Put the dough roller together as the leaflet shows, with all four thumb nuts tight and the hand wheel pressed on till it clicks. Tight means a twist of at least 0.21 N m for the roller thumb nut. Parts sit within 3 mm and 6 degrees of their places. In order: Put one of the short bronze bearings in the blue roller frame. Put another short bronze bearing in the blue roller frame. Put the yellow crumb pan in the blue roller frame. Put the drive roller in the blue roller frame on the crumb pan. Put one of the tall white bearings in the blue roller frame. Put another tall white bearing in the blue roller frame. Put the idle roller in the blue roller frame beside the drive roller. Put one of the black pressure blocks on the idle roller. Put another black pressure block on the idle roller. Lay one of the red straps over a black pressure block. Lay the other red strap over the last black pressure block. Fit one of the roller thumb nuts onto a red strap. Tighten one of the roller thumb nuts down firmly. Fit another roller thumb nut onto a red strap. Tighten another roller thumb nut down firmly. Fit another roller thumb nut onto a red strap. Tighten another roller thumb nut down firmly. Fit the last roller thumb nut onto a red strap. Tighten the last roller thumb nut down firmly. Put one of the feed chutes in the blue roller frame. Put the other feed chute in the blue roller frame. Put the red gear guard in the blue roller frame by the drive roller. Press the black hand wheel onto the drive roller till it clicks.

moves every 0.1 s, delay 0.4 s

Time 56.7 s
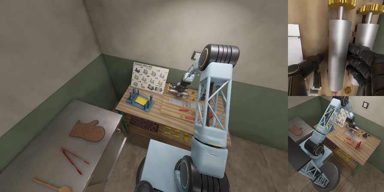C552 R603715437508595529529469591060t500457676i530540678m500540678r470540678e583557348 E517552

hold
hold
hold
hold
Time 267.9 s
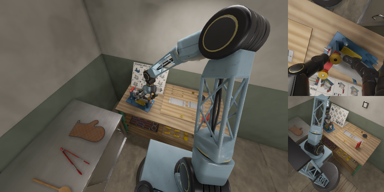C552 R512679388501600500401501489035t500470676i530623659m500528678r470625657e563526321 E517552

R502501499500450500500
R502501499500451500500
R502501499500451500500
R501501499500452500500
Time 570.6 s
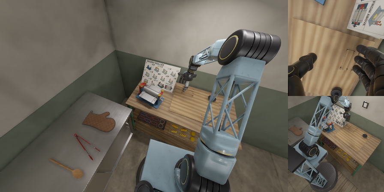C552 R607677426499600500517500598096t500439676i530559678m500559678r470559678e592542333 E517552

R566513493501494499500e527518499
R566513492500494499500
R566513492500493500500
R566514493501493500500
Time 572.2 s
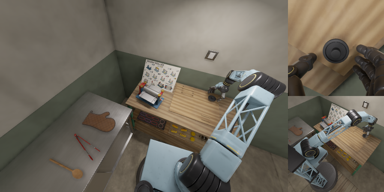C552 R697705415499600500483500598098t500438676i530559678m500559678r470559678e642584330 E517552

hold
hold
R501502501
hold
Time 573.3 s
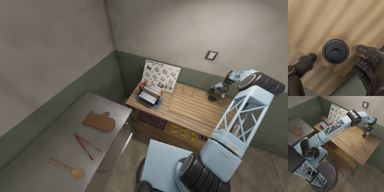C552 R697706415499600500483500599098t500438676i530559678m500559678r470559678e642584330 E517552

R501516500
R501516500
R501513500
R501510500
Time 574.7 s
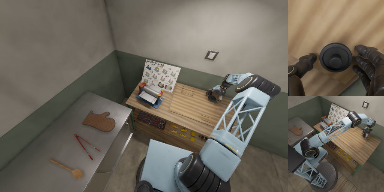C552 R696715415500600501483499599096t500439676i530558678m500558678r470558678e643589331 E517552

Rt500503500i500495500m500495500r500495500
Rt500504500i500495500m500495500r500495500
Rt500505500i500495500m500495500r500495500
Rt500499500i500495500m500500499r500495500
Rt500499500i500495500m500501500r500495500
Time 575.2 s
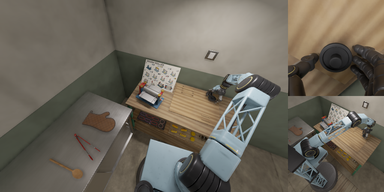C552 R696715415500600501483499599085t500443676i530551678m500552678r470552678e643589331 E517552

Ri500495500r500495500
Ri500495500r500495500
Ri500495500r500495500
Ri500495500r500495500
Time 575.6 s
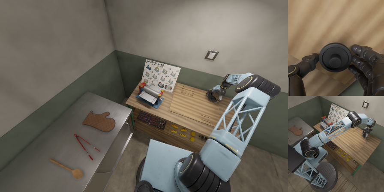C552 R696715415500600501483499598080t500446676i530545678m500549678r470546678e643589331 E517552

Ri500499500r500494500
Ri500501500r500494500
Rt500504500i500497499m500498500r500498499
Rt500513499i500493499m500494500r500496499
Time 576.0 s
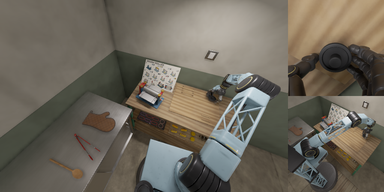C552 R696715415500600501483499599082t500445676i530540678m500551678r470540678e643589331 E517552

Rt500520498i500490498m500490499r500492498
R501498500t500521498i500489498m500491499r500490498
R500491500500500501500t500521497i500487498m500489499r500487497
R491486498500501503500
R474487494500503506500
R458491491499506513500
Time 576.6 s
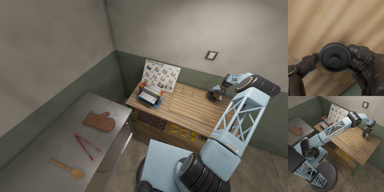C552 R696715415500600501483499599078t500446676i530538678m500548678r470538678e643589331 E517552

R448494488497510522500
R443497486497513527500
R441499486499513527500
R439499486500511525500
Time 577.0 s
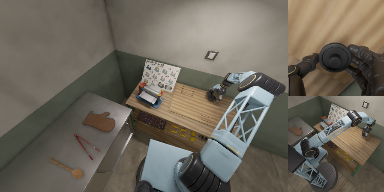C552 R691710414495600501485498599077t500447676i530537678m500548678r470537678e642583329 E517552

R439500485501510524500
R439501485502510524500
R439501484503510523500
R439501485504510523500
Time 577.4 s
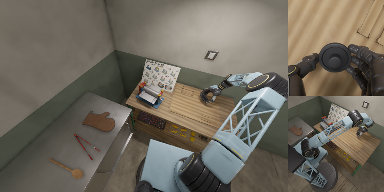C552 R666708409463593502502498600077t500447676i530537678m500548678r470537678e647580323 E517552

R439501485505511523500
R439502484506511522500
R438501483506510522500
R437502484507510522500
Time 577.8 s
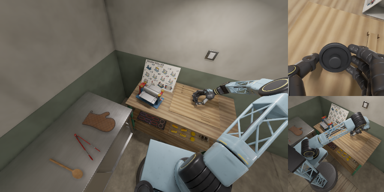C552 R639707403437577512517499598077t500447676i530537678m500548678r470537678e654579313 E517552

R438502485509511522500e530546467
R440501485510511523500e524551476
R444501486511512523500e518556484
R446503488511512521500e513561490
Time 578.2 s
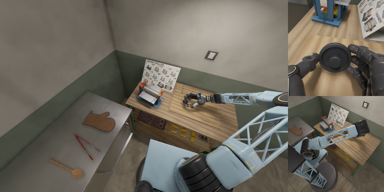C552 R615707398422556526531498595077t500447676i530537678m500548678r470537678e665586300 E517552

R449503490509509517500e510565490
R453502494507506512500e506564491
R464501499504504507500e501549497
R477500503502502504500
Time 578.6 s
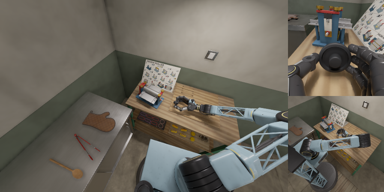C552 R585707392414521547548498588077t500447676i530537678m500548678r470537678e676606288 E517552

R489501504
R496502503
R500501501
hold
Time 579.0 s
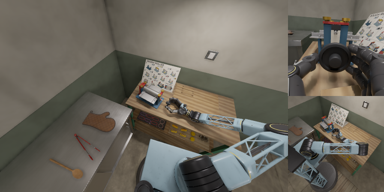C552 R565707390417501556556499583077t500447676i530537678m500548678r470537678e679629284 E517552

R501501500
hold
hold
R499500502500501500500
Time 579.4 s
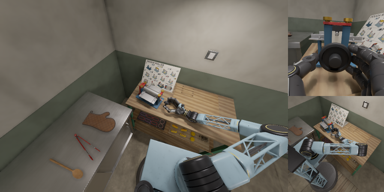C552 R562707391418499557557499582077t500447676i530537678m500548678r470537678e679633284 E517552

R498500503
R497500503500501501500
R497500504
R497500504
R497500504
R496500503
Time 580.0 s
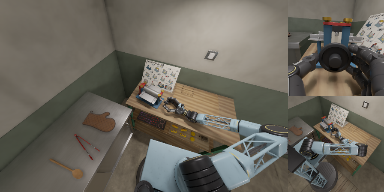C552 R561707392418499557557499582077t500447676i530537678m500548678r470537678e679634284 E517552

R496500503
R496501503
R497501503
R496501503
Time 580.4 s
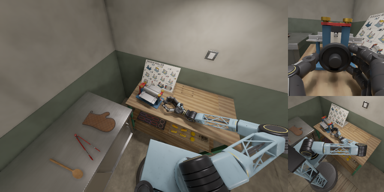C552 R560707393418499558558500582077t500447676i530537678m500548678r470537678e678636285 E517552

R496501503
R497501503
R497500503
R497500503
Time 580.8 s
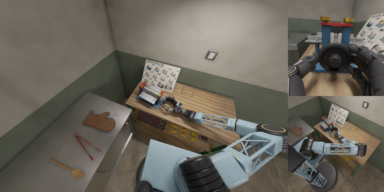C552 R557707395418499558558500582077t500447676i530537678m500548678r470537678e678637287 E517552

R496501503
R496501503
R497501503
R497500503
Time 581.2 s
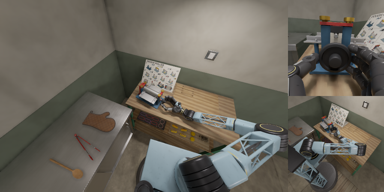C552 R555707396418499558558500582077t500447676i530537678m500548678r470537678e677638288 E517552

R501501499
hold
hold
hold
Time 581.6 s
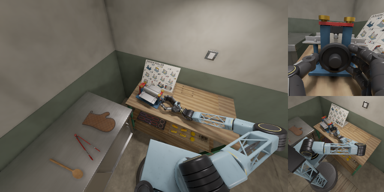C552 R554707397419499558558500581077t500447676i530537678m500548678r470537678e676639289 E517552

hold
hold
R502500499
R503500498
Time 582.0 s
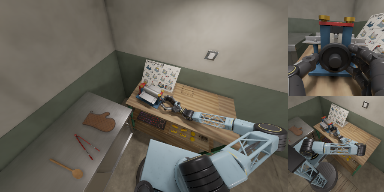C552 R554707397419498558558500581077t500447676i530537678m500547678r470537678e677639288 E517552

hold
R503501498
hold
Rr500489498
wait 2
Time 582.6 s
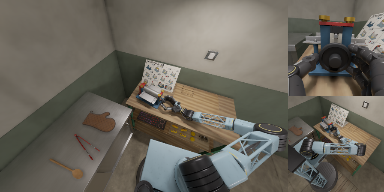C552 R554707397419499558558500581077t500447676i530537678m500548678r470537678e677639288 E517552

R501500499
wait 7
Rt500515499i500491498m500493499r500492499
Rt500504500i500497500m500498500r500498500
Rt500499500i500501500m500501500r500501500
hold
Rt500499500i500501500m500501500
R501501500t500499500r500501500
Rt500497500i500503500m500503500r500503500
Rt500493500i500510500m500507500r500510500
Rt500490500i500518499m500509500r500518499
Rt500491500i500518499m500509500r500518499
Rt500495500i500511500m500505500r500511500
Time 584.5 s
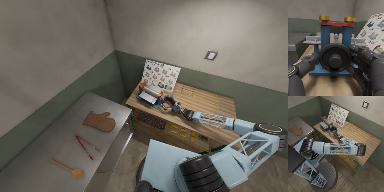C552 R554707397419499558558500581082t500445676i530539679m500550678r470539678e677639288 E517552

Rt500499500m500501500
R503501499t500501500i500501500
R508501495t500502500
R515499491t500503500
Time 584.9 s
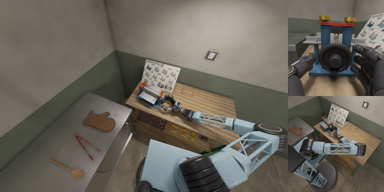C552 R554707397418499558558500582099t500436676i530555678m500558678r470555678e677639288 E517552

R524494485
R527486482
R524470484
R517456489
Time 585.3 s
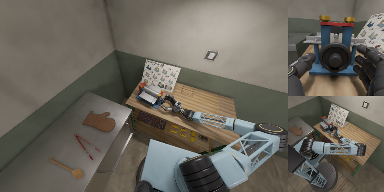C552 R555707396418499558558500582101t500436676i530559678m500560678r470560678e677638287 E517552

R512451493e502458489
R508455495e500463492
R506466496e499472495
R504477498e499484498
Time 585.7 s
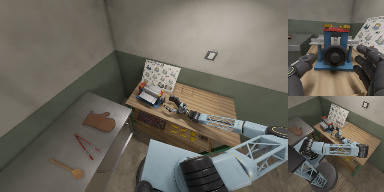C552 R565699389419499558558500581099t500438676i530559678m500560678r470560678e680628279 E517552

R503487499501500501500e499494502
R502494500
R502499500
hold
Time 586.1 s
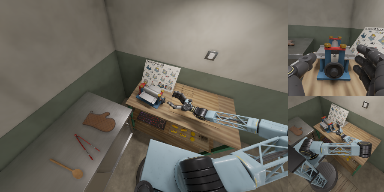C552 R569681387419499558558500581099t500438676i530559678m500560678r470560678e681610272 E517552

hold
hold
hold
hold
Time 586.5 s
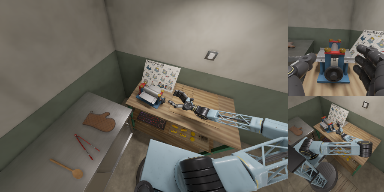C552 R569677386419499558558500581099t500438676i530559678m500560678r470560678e681607271 E517552

hold
hold
hold
hold
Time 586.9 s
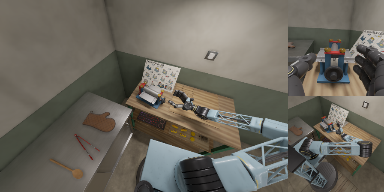C552 R569677386419498558558500581099t500438676i530559678m500560678r470560678e681607271 E517552

hold
hold
hold
hold
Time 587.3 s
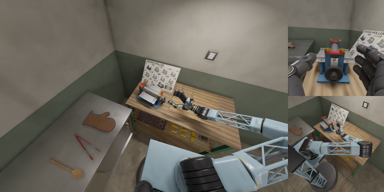C552 R569677386419498558558500581099t500438676i530559678m500560678r470560678e681607271 E517552

done
